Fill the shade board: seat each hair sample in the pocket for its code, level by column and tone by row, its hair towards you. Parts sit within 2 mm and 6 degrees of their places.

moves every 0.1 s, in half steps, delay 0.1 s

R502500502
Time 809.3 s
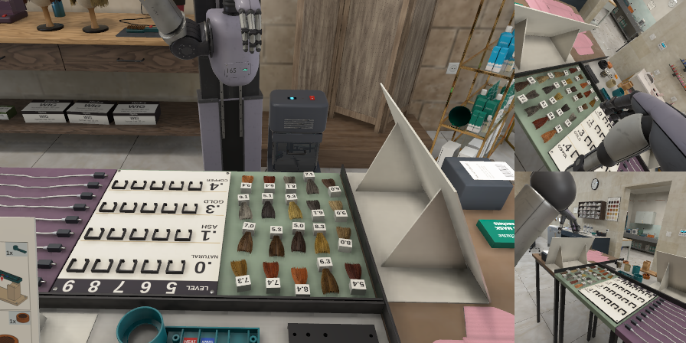C535 R501561462500600500520500402081t513490603i518589604m503590605r489590602e426529513

B503502499
B509506496
B519512492
B528519488
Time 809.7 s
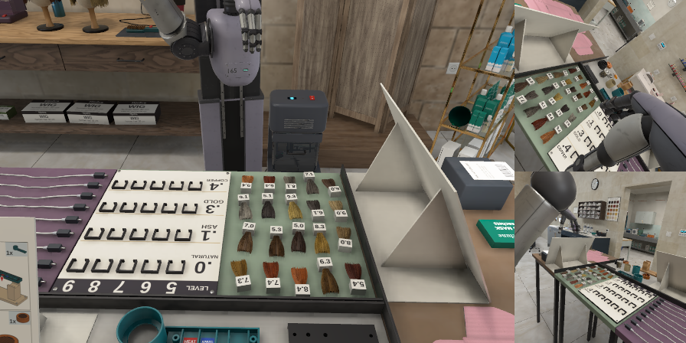C535 R502561460500600500519500402081t513490603i518589604m503590605r489590602e428529510

B537525485
B544529481
R504500497 B551532479
B555536476
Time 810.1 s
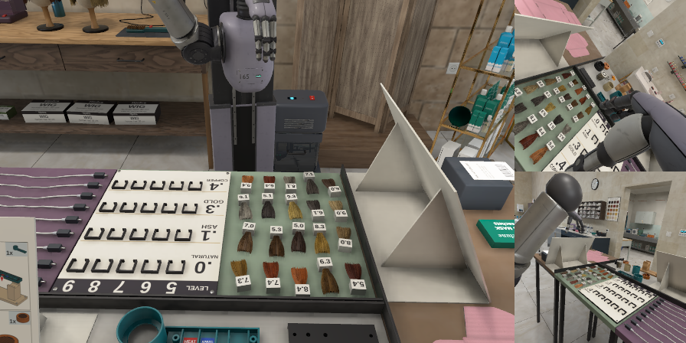C535 R510561442501600500514500401081t513490603i518589604m503590605r489590602e440529498

B557539476
B558539475
B560538473
B558535476
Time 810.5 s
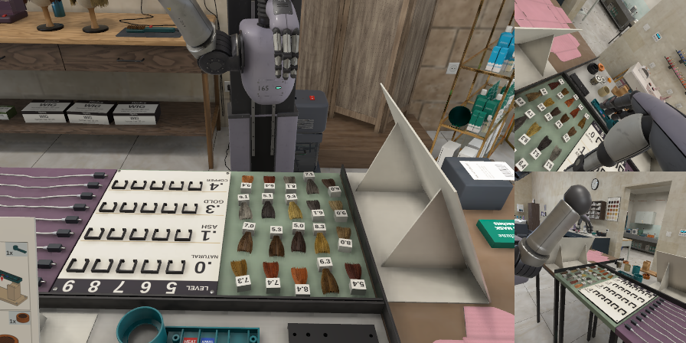C535 R521561420500600500506500400081t513490603i518589604m503590605r489590602e455529481

B553533479
B546530481
B539525484
B532520487
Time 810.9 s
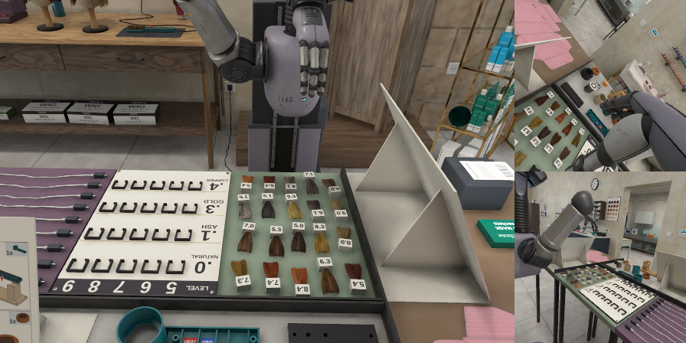C535 R529561402500600500501500400081t513490603i518589604m503590605r489590602e465529466

B523515490
B513508494
hold
hold
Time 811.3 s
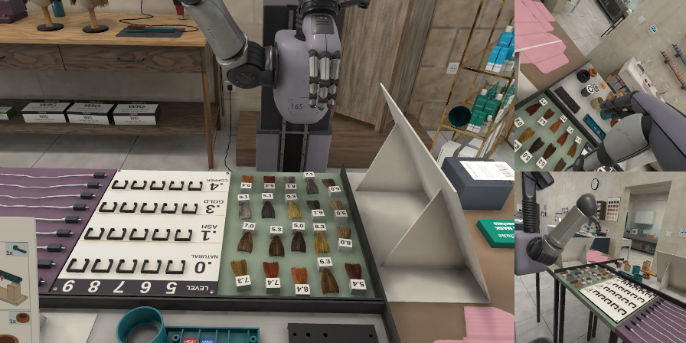C535 R531561395500600500499500400081t513490603i518589604m503590605r489590602e468529460

hold
hold
hold
hold
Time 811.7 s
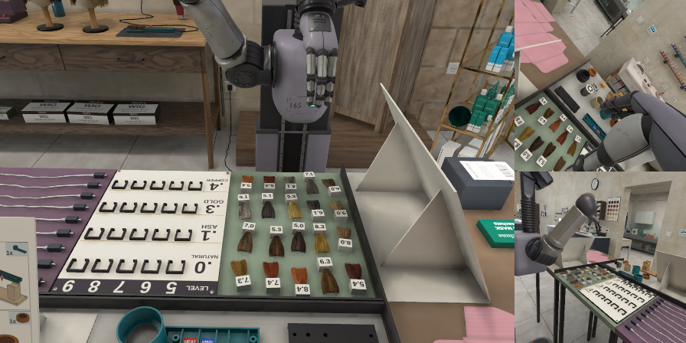C535 R530561395500600500499500400081t513490603i518589604m503590605r489590602e468529460

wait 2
R502496502
R502486500e500486500
R502470500e500470500
R502456502e500456500
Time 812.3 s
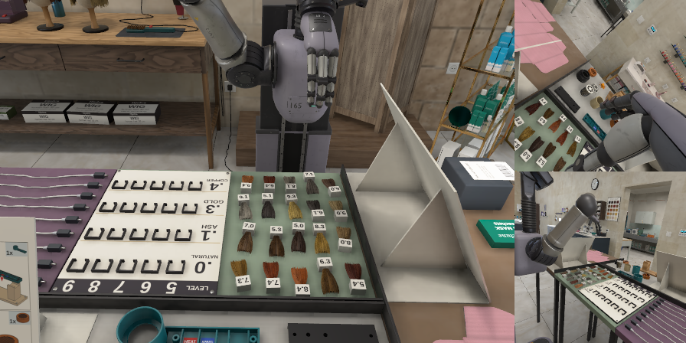C535 R530560395500600500499500400081t513490603i518589604m503590605r489590602e468528460

R502456502e500456500
Re500468500
hold
hold
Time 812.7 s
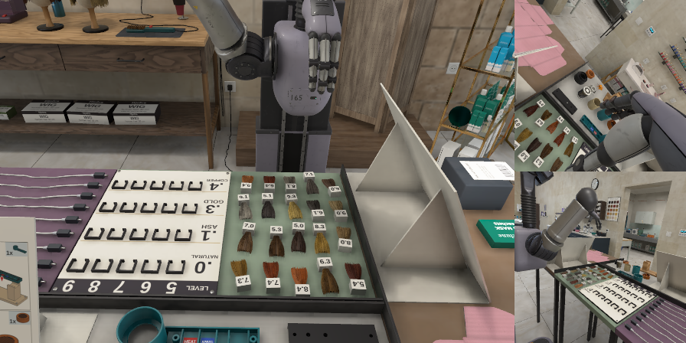C535 R530554395500600500499500400081t513490603i518589604m503590605r489590602e468522460

hold
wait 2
Rr500495501
Ri501500500m501500500r500472498
Ri502500500m502500500r501448478
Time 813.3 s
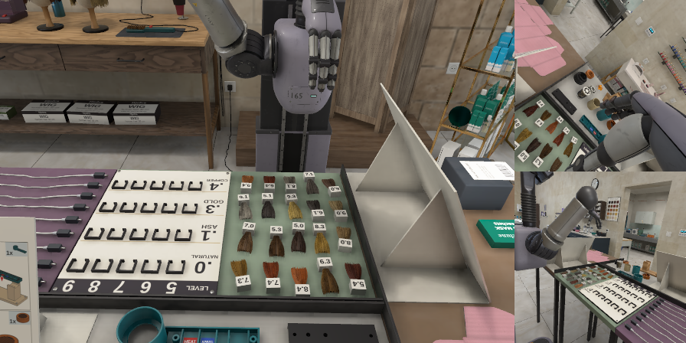C535 R530554395500600500499500400081t513490603i518589604m503590605r489587603e468522460

Rr502453460
Rr501474458
Rr501493476
hold
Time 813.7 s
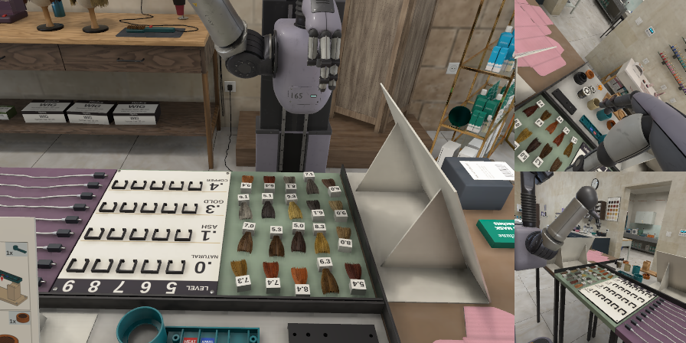C535 R530554395500600500499500400081t513490603i520589604m505590605r491534562e468522460

Rr500500496
hold
R505500495
R510504486497500496500
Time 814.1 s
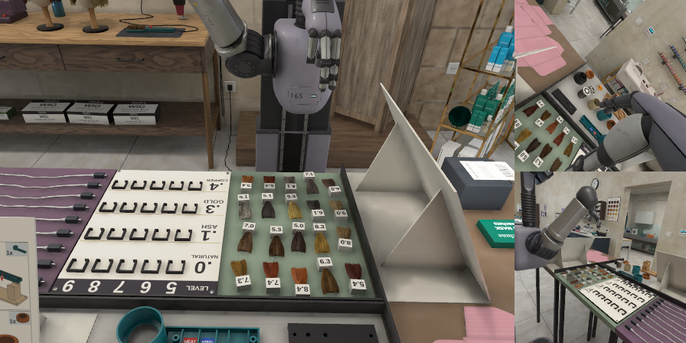C535 R530554395500600500499500400081t513489603i520589604m505590605r491534556e468522460

R517510475495500495500e503512479
R525518462493500491500e504518469
R533526449490500487500e506526457
R541532436489498481500e509532450
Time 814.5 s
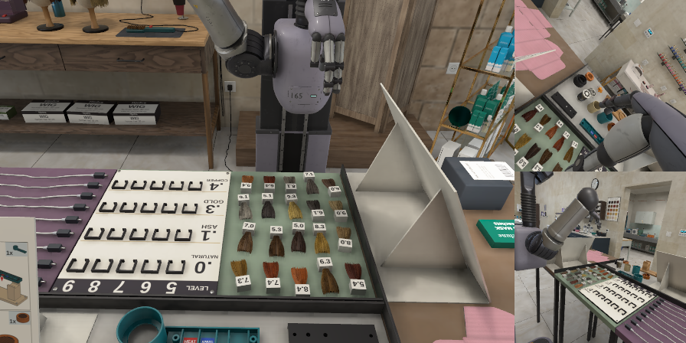C535 R533556391503600498499498400081t513489603i520589604m505590605r491534556e469524456

R550540424487498478500e512540442
R557548417486498474500e513550434
R566558410483496468500e516560427
R573564403483496462500e516572423
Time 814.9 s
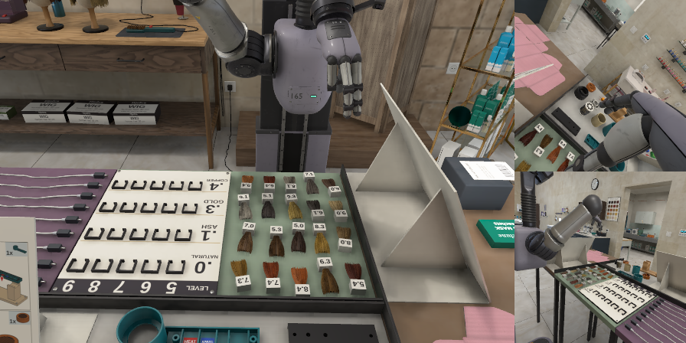C535 R540562380515599492499492400081t513489603i520589604m505590605r491534556e471531447

R580564392477494453500e517584423
R582556376470494442500e517596423
R572534367463492435500
R554504365454488432500
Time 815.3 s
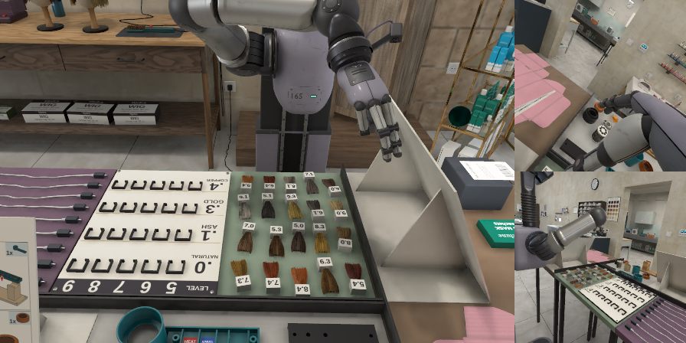C535 R553571362538590481498480402081t513489603i520589604m505590605r491534556e474544435

R529476375448482435500e507574461
R507454392445476439500e504562471
R488442413444470449500e501550480
R473444437446462459500
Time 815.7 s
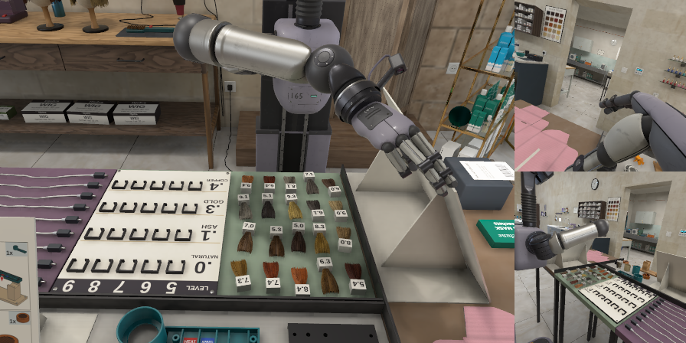C535 R559567343568565466496457410081t513489603i520589604m505590605r491534556e475554430

R464454461450456473500e496536488
R459472483454450486500e498532488
R460494506460444502500e501530490
R465522525464438519500e505530491
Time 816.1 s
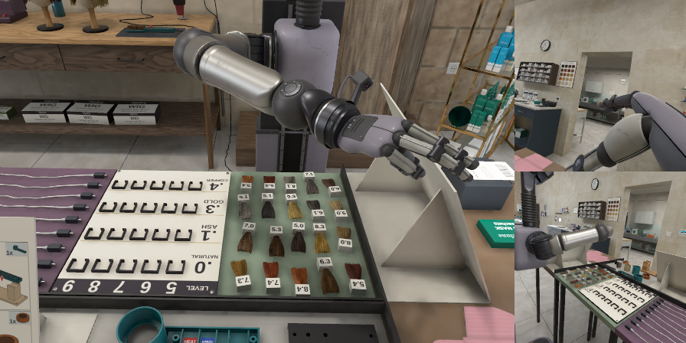C535 R554560336584545469507435425081t513489603i520589604m505590605r491534556e475559428

R470548543469434537500e510528488
R471574555469432555500e518524487
R472594558472434571500e525520488
R470604557471438581500e533514487
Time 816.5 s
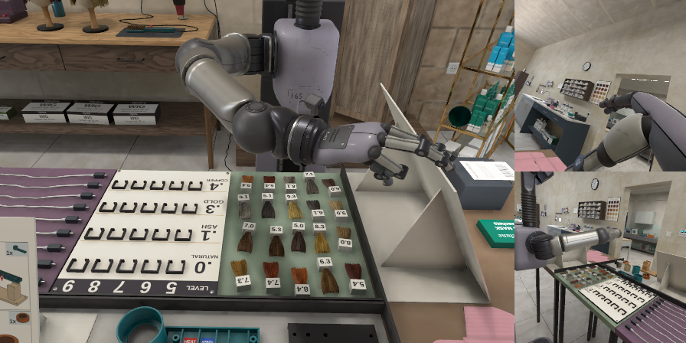C535 R549567342582556488542428445081t513489603i520589604m505590605r491534556e477563427

R465606551473444584500e537508487
R458602544477450582500e537504489
R453592537481456579500e537506489
R448580530484460573500e537506491
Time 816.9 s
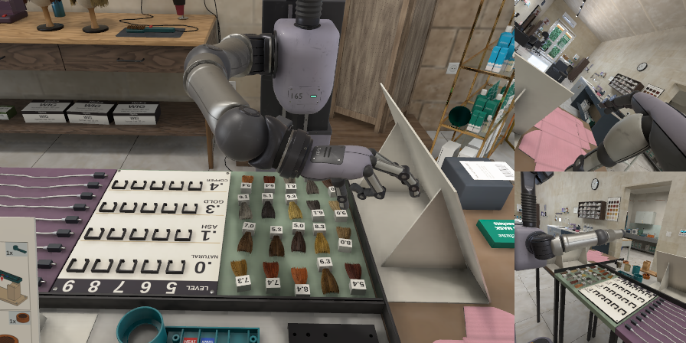C535 R542584350553585498581448473081t513489603i520589604m505590605r491534556e482564425

R447566524489466566500e539504492
R446556520492472560500e531502494
R450546517495478553500e525502494
R454536515498482545500
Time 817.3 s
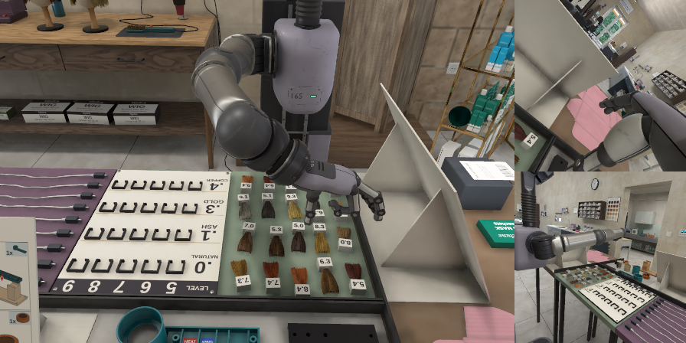C535 R533595353522598499597478491081t513489603i520589604m505590605r491534556e487565424

R461526513499486536500
R471516510502490526500
R481508509501492518500
hold
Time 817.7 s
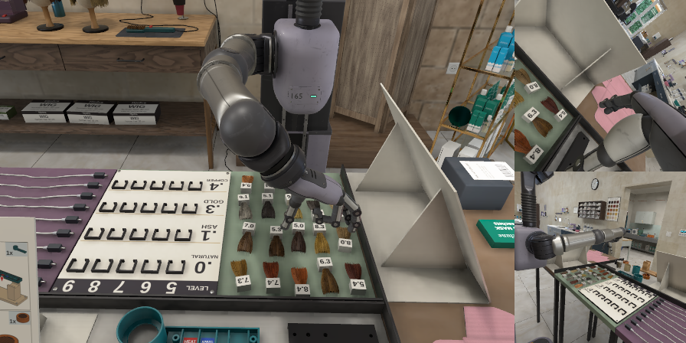C535 R526599354503600500600497499081t513489603i520589604m505590605r491534556e489564424

hold
hold
hold
hold
hold
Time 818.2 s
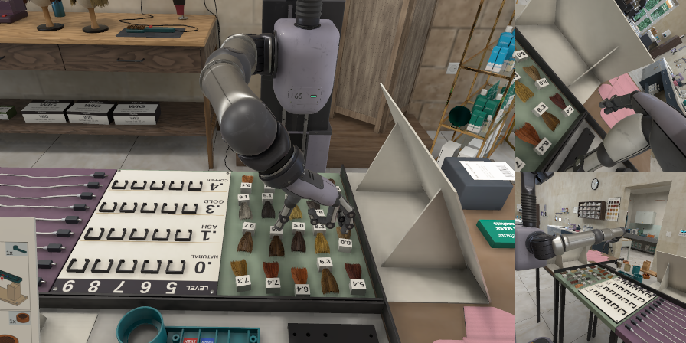C535 R525600355500600500600500500081t513489603i520589604m505590605r491534556e490564424

R503498504
R503498506
hold
R503496504
hold
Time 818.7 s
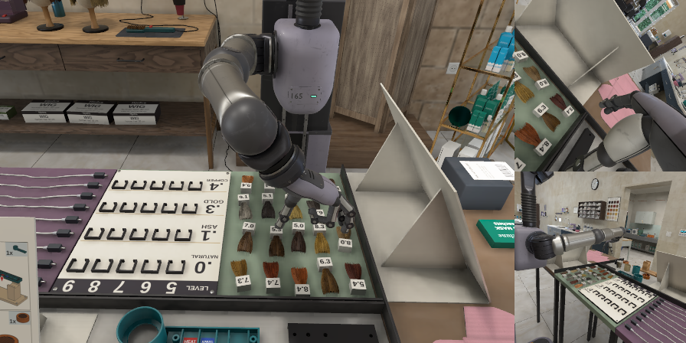C535 R525600355500600500600500500081t513489603i520589604m505590605r491534556e489564424

hold
hold
R503502504t500503501i500495501m500497500
R503508504t500511501i500486501m500488500
R502518502t500512501i500486501m500488500
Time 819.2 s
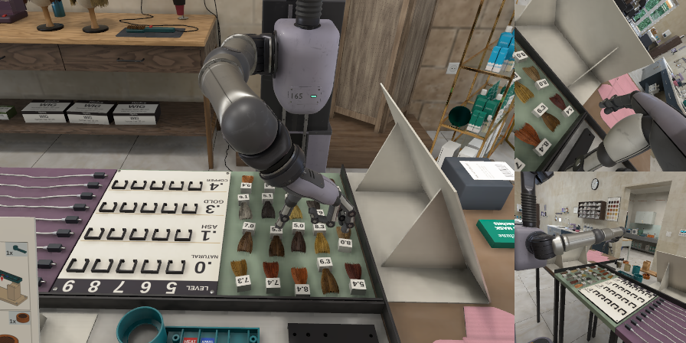C535 R526600355500600500600500500081t513491604i520586605m505588605r491534556e488564424

R500528502t500512500i500489500m500488500
R500538502t500510500i500489500m500488500
R500548502t500512500i500489500m500488500
R500556502t500507500i500498500
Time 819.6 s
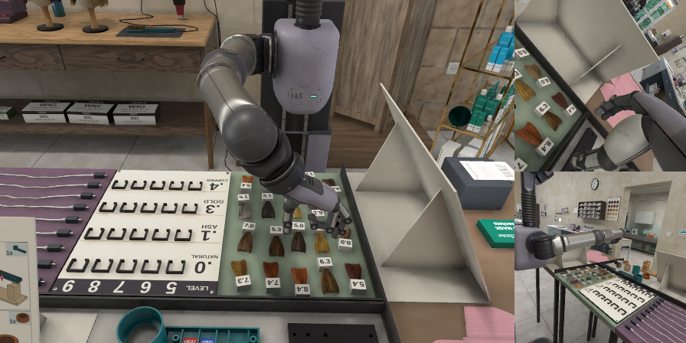C535 R525604355500600500600500500052t513506605i520569606m505571605r491534556e487566424

R500564502t500507500i500499500m500499500r500500499
R500568502t500502500i500497500m500497500e484536500
R502570502500502500500t500503500m500496500
R503572504i500499500m500498500
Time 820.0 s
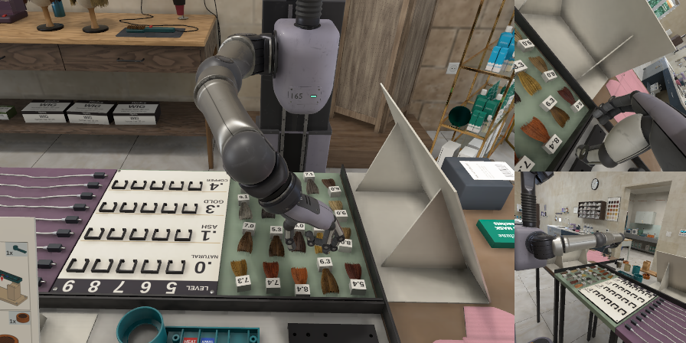C535 R525614355500600500600500500039t513513605i520565606m505566605r491534555e484571424

R502570502t500506499i500497499m500497499r500500498
R500566502t500501500i500498500m500499500r500500501
R500562502t500505499i500496499m500497499r500500499
R502554502t500499500i500501500m500500501r500500501
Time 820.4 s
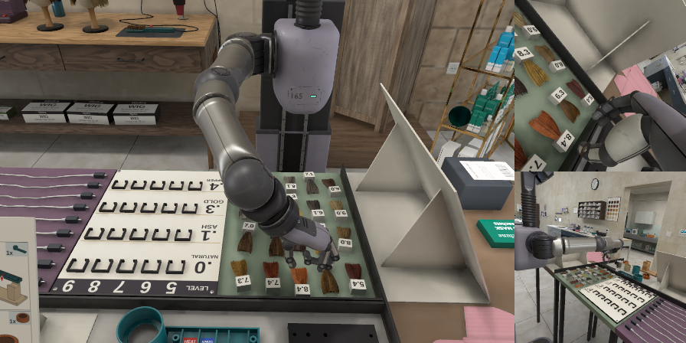C535 R525625355500600500600500500033t513517604i520562605m505562605r491534555e484576423

R502546502m500501500
R502534502
R502522502
hold
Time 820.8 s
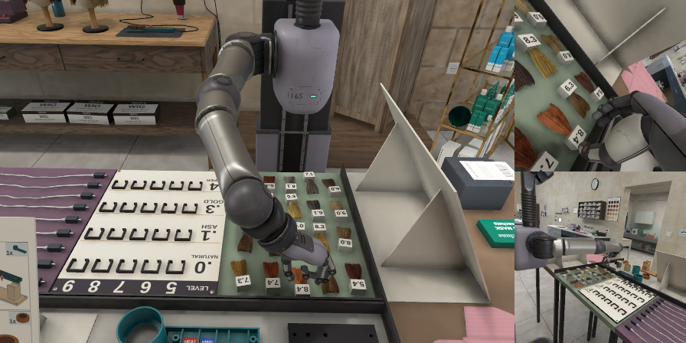C535 R525632355500600500600500500034t513516604i520563605m505563605r491534555e485579423

R503504504
hold
hold
hold
